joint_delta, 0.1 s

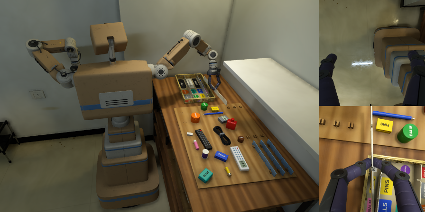R joints -19 135 -49 84 -60 48 -20, 52 -687 102, -56 2 -83, -3 100 4, 0, tips 0 -6 144, 0 7 146. L joints 129 45 -101 133 -84 27 -93, 307 270 95, 0 0 -100, 0 -100 0, 126, tips 0 75 146, 0 -74 147. Torso joints 346. Base. Camera -1102 -66 882, 78 -15 -60, -18 -98 1

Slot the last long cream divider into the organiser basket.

R428526610486471549565500t500521488i500466477 L500501500500500500500500
